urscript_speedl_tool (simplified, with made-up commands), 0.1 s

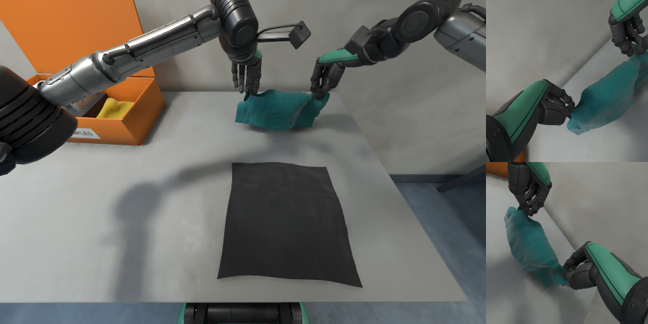R 208 250 421, -4 100 7, -44 -8 90, 0, tips 13 44 122, 17 56 125, 4 53 125, -13 49 122, -27 50 109. L 23 246 430, 0 100 8, -20 8 -98, 0, tips 18 -50 121, 26 -57 126, 4 -52 124, -13 -49 122, -28 -51 109. Base. Head 0 38. Camera 368, 0 80 60, 100 0 0

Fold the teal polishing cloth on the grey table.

right: speedl(in_tool([0.025, -0.042, 0.037, -0.14, 0.01, 0.05]), a=5)
right: rq_move(255)
right: set_thumb([0.000, 0.000, 0.000])
right: set_index([0.000, 0.000, 0.000])
right: set_middle([0.000, 0.000, 0.000])
right: set_ring([0.000, 0.000, 0.000])
right: set_little([0.000, 0.000, 0.000])
left: speedl(in_tool([0.008, 0.057, 0.044, 0.13, 0.06, 0.01]), a=5)
left: rq_move(255)
left: set_thumb([0.000, 0.000, 0.000])
left: set_index([0.000, 0.000, 0.000])
left: set_middle([0.000, 0.000, 0.000])
left: set_ring([0.000, 0.000, 0.000])
left: set_little([0.000, 0.000, 0.000])
set_base([0.000, 0.000, 0.00])
set_head([0.00, 0.00])
